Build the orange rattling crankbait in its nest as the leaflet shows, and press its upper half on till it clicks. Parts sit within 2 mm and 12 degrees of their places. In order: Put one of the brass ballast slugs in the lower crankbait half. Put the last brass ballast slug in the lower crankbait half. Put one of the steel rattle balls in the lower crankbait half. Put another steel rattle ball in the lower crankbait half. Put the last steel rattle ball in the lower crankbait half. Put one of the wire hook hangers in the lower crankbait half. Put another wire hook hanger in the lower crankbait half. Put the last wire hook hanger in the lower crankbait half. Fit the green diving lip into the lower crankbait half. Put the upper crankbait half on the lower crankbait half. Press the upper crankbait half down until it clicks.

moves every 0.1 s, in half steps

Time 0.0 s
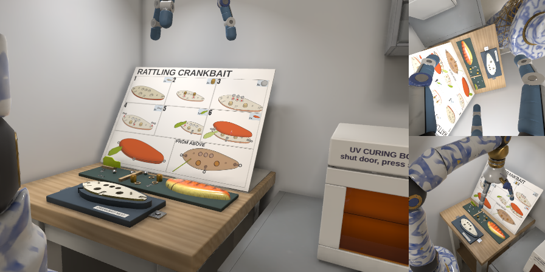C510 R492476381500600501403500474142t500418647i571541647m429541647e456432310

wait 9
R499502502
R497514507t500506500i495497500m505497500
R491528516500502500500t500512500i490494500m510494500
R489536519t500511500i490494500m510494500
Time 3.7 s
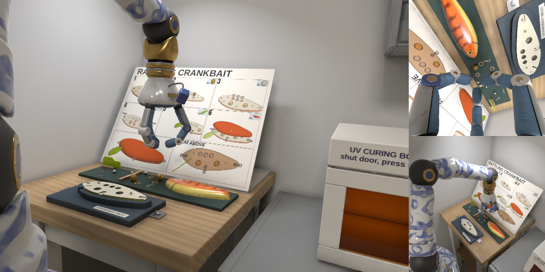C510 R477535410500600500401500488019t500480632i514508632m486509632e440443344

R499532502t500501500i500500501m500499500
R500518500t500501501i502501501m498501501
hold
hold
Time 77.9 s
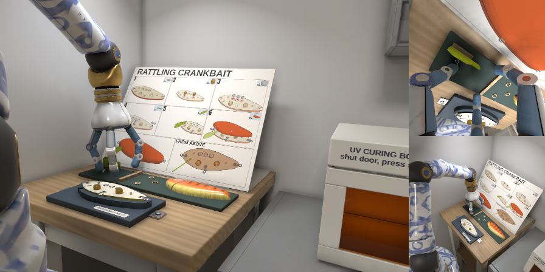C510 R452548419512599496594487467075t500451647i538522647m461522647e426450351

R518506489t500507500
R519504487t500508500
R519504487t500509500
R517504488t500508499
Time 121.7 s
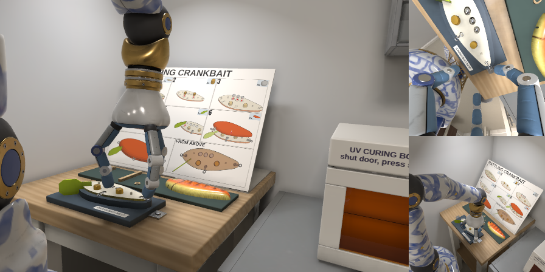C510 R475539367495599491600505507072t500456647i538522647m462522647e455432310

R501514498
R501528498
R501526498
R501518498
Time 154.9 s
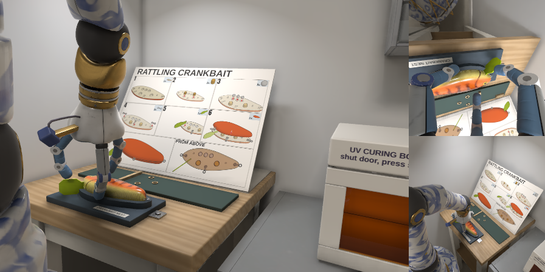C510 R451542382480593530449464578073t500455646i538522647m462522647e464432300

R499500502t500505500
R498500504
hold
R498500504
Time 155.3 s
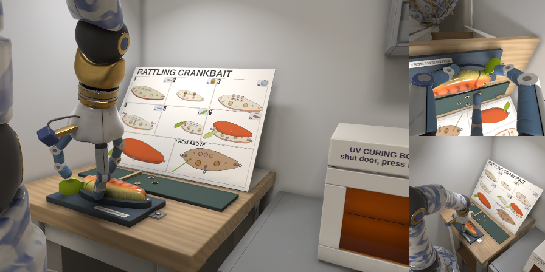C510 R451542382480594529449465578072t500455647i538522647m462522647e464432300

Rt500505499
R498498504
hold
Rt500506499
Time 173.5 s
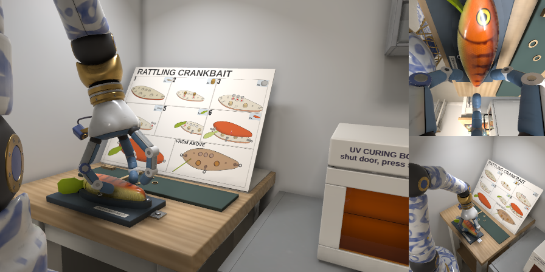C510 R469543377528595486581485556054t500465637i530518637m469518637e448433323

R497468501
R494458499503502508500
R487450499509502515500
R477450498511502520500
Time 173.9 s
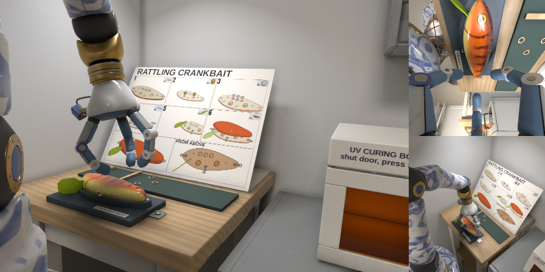C510 R468534378522597489583487555054t500465637i530518637m469518637e451432315

R470454498511502525500
R468458499511502525500
R468460499510502522500
R472468498508502517500
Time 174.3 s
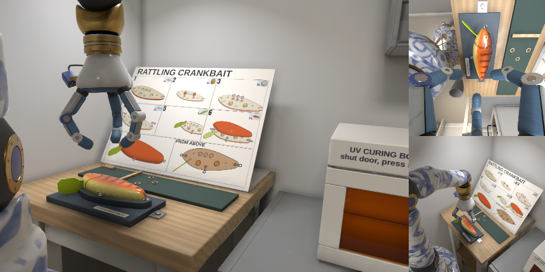C510 R460525377505600497585497553054t500465637i530518637m469518637e454431304

R481480498504502511500
R491490500
hold
hold
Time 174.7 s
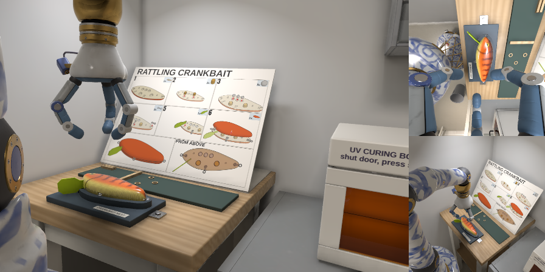C510 R457522377500600499585500553054t500465637i530518637m469518637e455431301

R500500500
hold
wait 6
R490498508498496499500t500497504i505502506m496503506
R478496519494490499500t500493509i508504510m493504510
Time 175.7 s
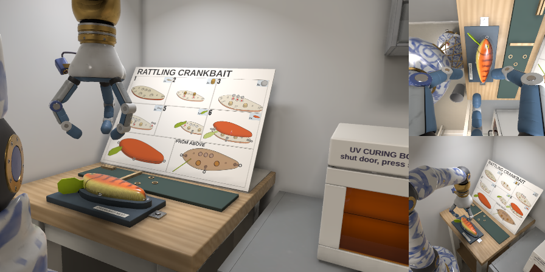C510 R456521379501600498584501554060t500463640i533519640m467519640e455431303

R467500529481470498500
R460508535469450495500
R464526532465440491500t500499501
R475540522465438486500
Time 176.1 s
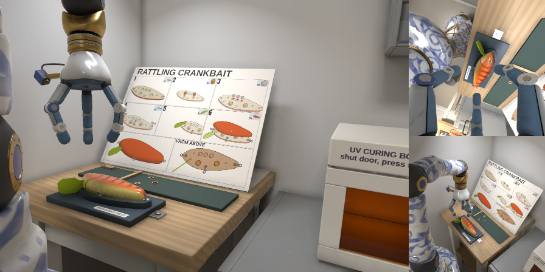C510 R448525385511597477558513581071t500458646i538522646m462522647e447433321

R487550509468440483500t500498500
R494554504475448482500
R497542501485468489500t500499500
R499528497495488496500
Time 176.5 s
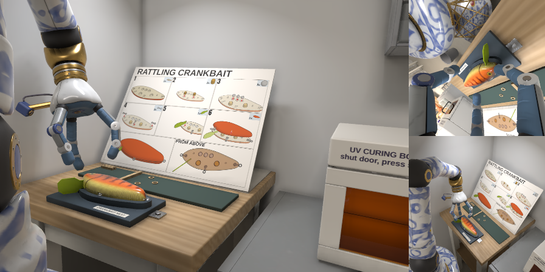C510 R447535385530590468532523592072t500456646i538522647m462522647e440438336

R503514497
R503506499
R503502499500500500500
R505502498
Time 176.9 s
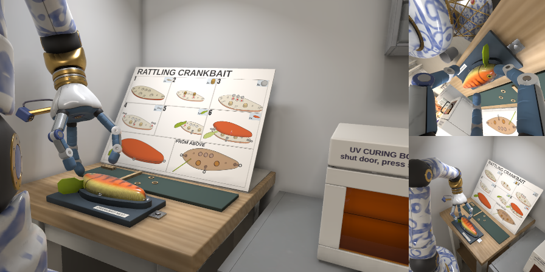C510 R448537385530590468531522592071t500456646i538522647m462522647e439439336

R505502498
R503504497
R503504497
R503502499
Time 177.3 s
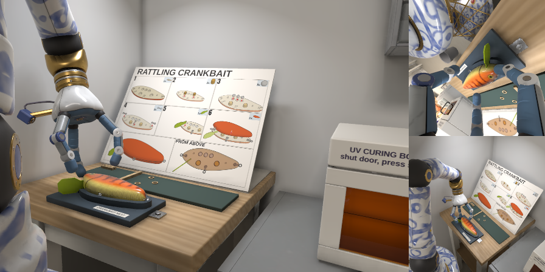C510 R449538384530590468531522592071t500456646i538522647m462522647e439439336

hold
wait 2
R503502499
hold
Ri499501500
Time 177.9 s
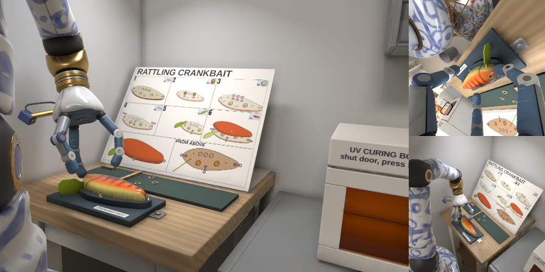C510 R449538384530590468531522592071t500456646i539521647m462522647e440439336

R503502499
hold
hold
hold
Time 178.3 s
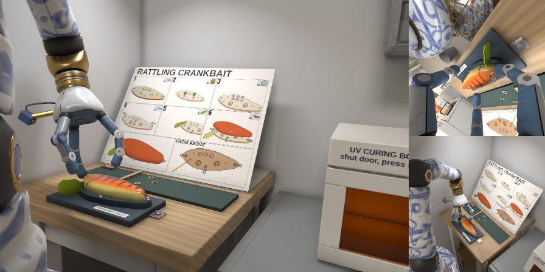C510 R449538384530590468531522592072t500456646i539522646m462522647e440439336

hold
hold
hold
hold
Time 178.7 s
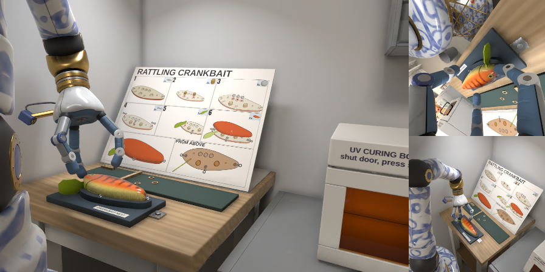C510 R449538384530590468531522592072t500456646i539522646m462522647e440439336

Ri498502500
hold
Ri497502500
hold
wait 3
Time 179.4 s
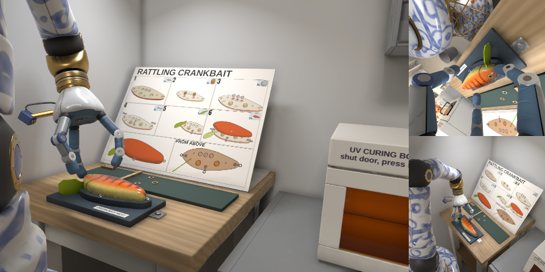C510 R449538384530590468531522592072t500456646i539522646m462522647e440439336

Ri497502501
hold
hold
Ri497502500
hold
Ri496502500
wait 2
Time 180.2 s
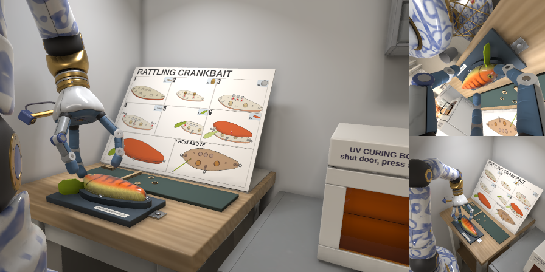C510 R449538384530590468531522592071t500456646i538522647m462522647e440439336

hold
hold
hold
hold
Ri496502499
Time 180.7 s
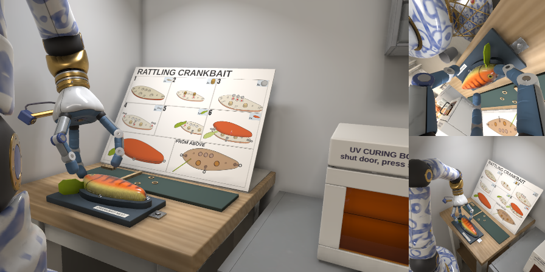C510 R449538384530590468531522592071t500456646i538522647m462522647e440439336

hold
hold
hold
hold
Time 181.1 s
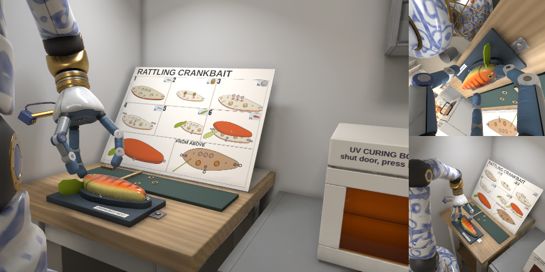C510 R449538384530590468531522592072t500456646i538522646m462522647e440439336

hold
Ri496501500
hold
hold
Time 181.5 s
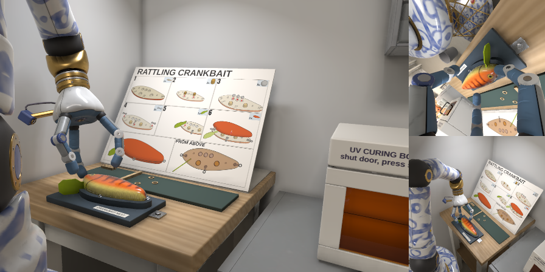C510 R449538384530590468531522592072t500456646i538522646m462522647e440439336

hold
Ri496501501
hold
hold
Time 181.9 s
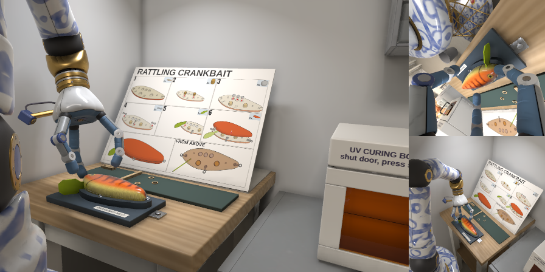C510 R449538384530590468531522592071t500456646i538522647m462522647e440439336

R502494501
R504488500
R512482497
R523480493i500498499
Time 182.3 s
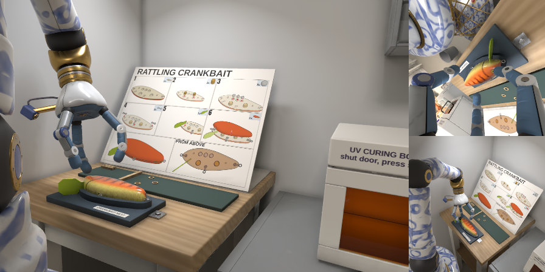C510 R451535384530590468531522592070t500456646i535524647m462522647e441438335

R534488489i503498499
R540496485
R544500485
R541500488
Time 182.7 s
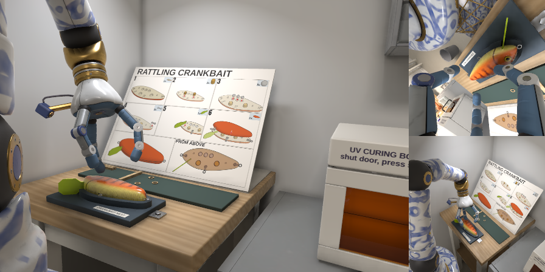C510 R460534381530590468531522592071t500456646i538522646m462522647e444436331

R531504490
R521506492
R511504496
hold
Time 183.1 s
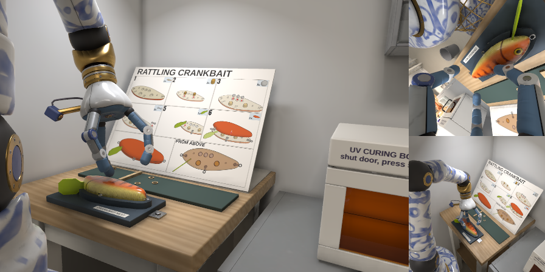C510 R464535379530590468531522592071t500456646i538522646m462522647e445436331

R500500500
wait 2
R500502500
R500504500
R500504500
R500504500
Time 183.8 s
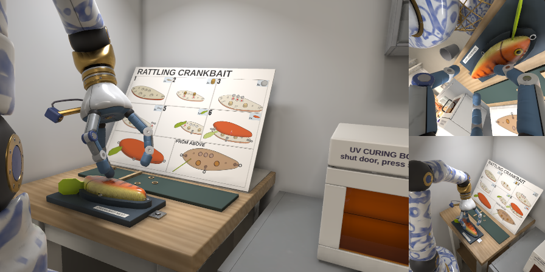C510 R464536379530590468531522592071t500456646i538522646m462522647e445436331

R498504499
R498504499
R500502500
hold
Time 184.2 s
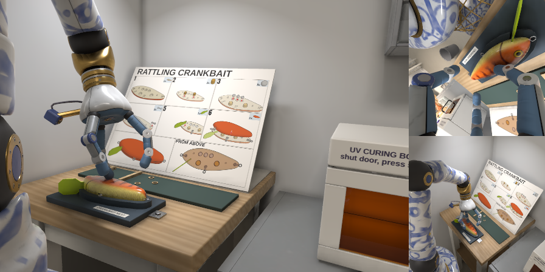C510 R464537379530590468531522592071t500456646i538522646m462522647e445436331

hold
R500494500
R497488501
R485488509
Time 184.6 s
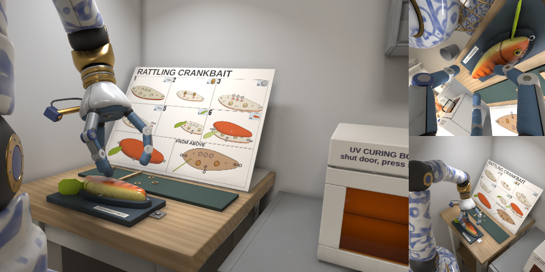C510 R463535380530590468531522592071t500456646i538521646m462522647e445436331

R472494518
R463498523
R458498525
R455500526
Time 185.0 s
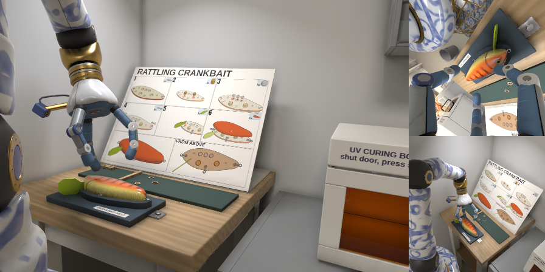C510 R455534385530590468531522592071t500456646i538521646m462522647e442437334

R458502525
R469508519
R482514511
R491510505
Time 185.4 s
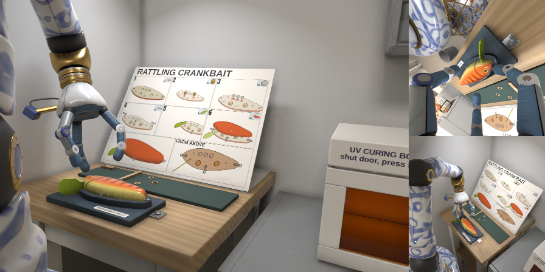C510 R449536389530590468531522592071t500456646i538521646m462522647e439440339

hold
hold
hold
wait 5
R500514500
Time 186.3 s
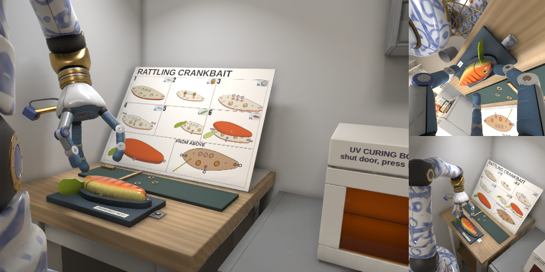C510 R449536389530590468531522592071t500456646i538521646m462522647e439440339

R498528499
R498526499
R499514497
R500504496
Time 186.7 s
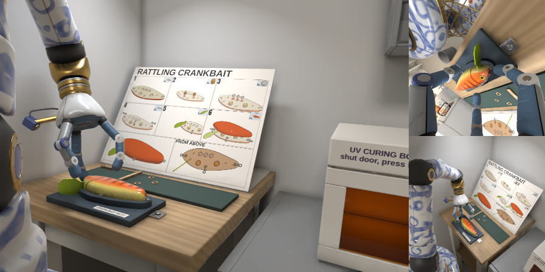C510 R449541388530590468532522592071t500456646i538521646m462522647e438441341

R498500495
R497500492
R497500492
hold
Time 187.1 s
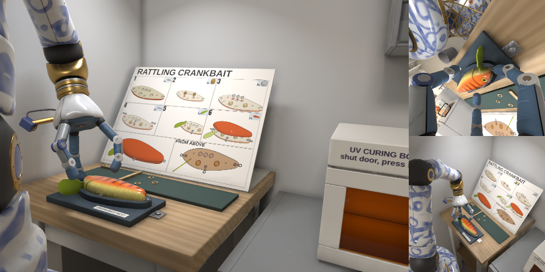C510 R448541387530590468531522592071t500456646i538522646m462522647e438440340

hold
hold
R500500500
R498502499
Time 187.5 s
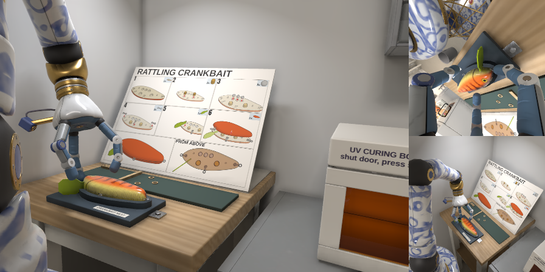C510 R448542387530590468531522592071t500456646i538522646m462522647e438440340

hold
R499500497
hold
R498500499
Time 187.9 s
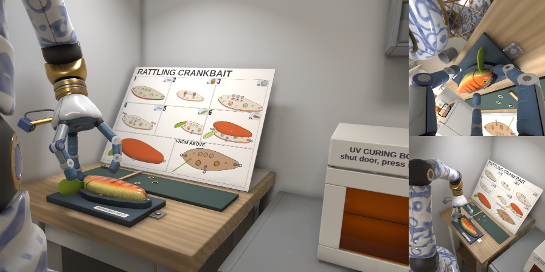C510 R448542386530590468531522592071t500456646i538522646m462522647e438440340

R498500499
hold
hold
hold
hold
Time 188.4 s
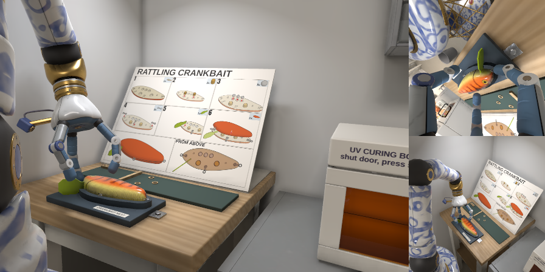C510 R447542386530590468531522592071t500456646i538522646m462522647e438440340

R501494503
R499488506
R500476504
R498466499
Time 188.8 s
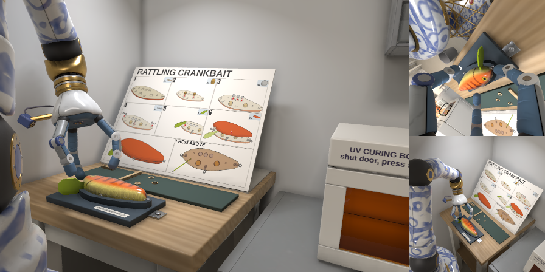C510 R447539387530590468531522592071t500456646i538522646m462522647e438440339

R488470483
R477482468
R472492459
R473498457
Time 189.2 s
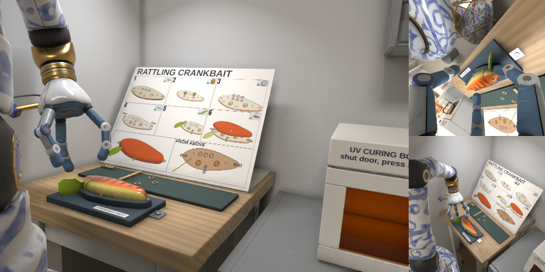C510 R443534381530590468531522592071t500456646i538522646m462522647e439437333

R478506466
R485512476
R494512489
R502508496
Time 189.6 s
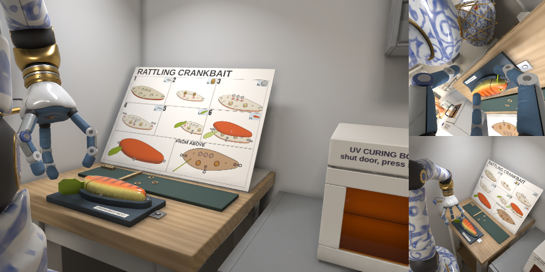C510 R440536376530590468531522592071t500456646i538522646m462522647e439436330

R505506502
R505506502
R504504502
R502502501
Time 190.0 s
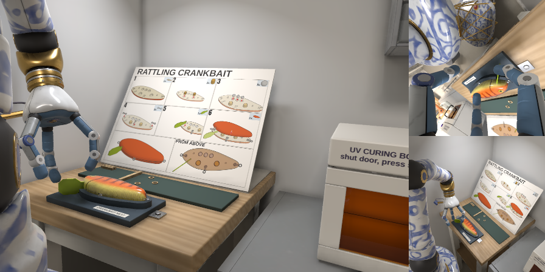C510 R441538376530590468531522592071t500456646i538522646m462522647e439437331

R502502501
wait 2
Ri500501501
hold
R500502500i500502501
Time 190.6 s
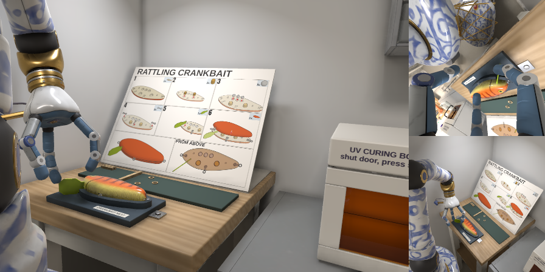C510 R441538376530590468531522592071t500456646i538521647m462522647e439437331

hold
R500502500
hold
Ri501503500
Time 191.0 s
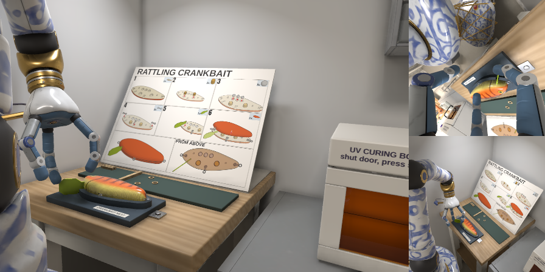C510 R441538376530590468531522592070t500456646i537521647m462522647e439437331

hold
Ri502504500
hold
hold
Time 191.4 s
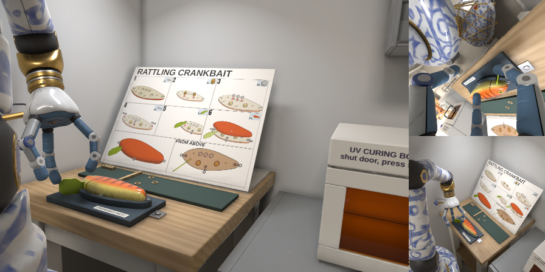C510 R441538376530590468531522592071t500456646i537521646m462522647e439437331

hold
Ri502504500
hold
hold
